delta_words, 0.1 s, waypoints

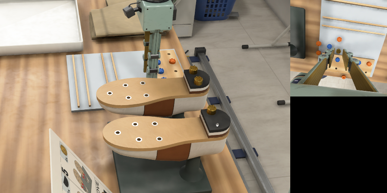R 55 810 1164, 0 100 -1, -18 1 98, 33. Base. Camera 1737, 3 62 79, 100 -5 0

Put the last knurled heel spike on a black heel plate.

R left 1 tipaway 1 cw 1 tipleft 1 B500501500
